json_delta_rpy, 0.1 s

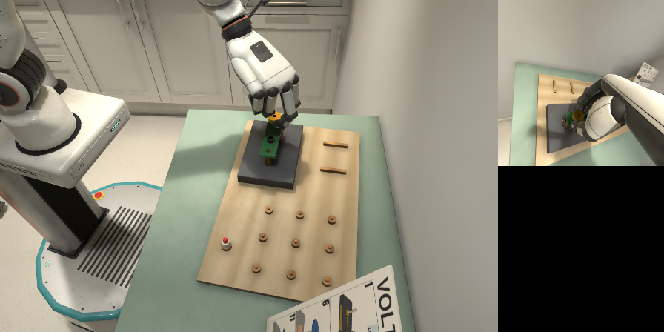R 652 143 119, 1 0 -100, 88 -47 1, 23, tips 21 44 176, 34 88 178, 9 89 178, -14 61 79, -31 60 72. Camera 829 -446 670, -25 59 -77, 94 33 -5

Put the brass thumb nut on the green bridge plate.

{"arm": {"position": {"x": 0.0, "y": 0.5, "z": -2.6}, "grip": 0.06}}
